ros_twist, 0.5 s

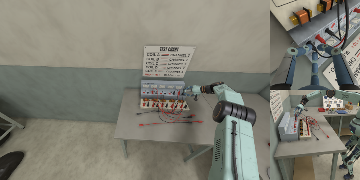R 720 -217 112, 53 53 -67, 48 46 75, 17, tips 0 -18 148, 14 8 147, -14 8 147. Base. Camera 56 215 691, 75 5 -66, 6 -100 0

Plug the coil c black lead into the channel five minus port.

twist: {linear: {x: -0.017, y: -0.018, z: 0.043}, angular: {x: 0.00, y: 0.00, z: 0.00}}
gripper: {position: 0.013}
thumb: {thumb_x: 0.000, thumb_y: 0.005, thumb_z: -0.001}
index: {index_x: 0.000, index_y: 0.000, index_z: 0.000}
middle: {middle_x: 0.000, middle_y: 0.000, middle_z: 0.000}
cmd_vel: {linear: {x: 0.000, y: 0.000}, angular: {z: 0.000}}
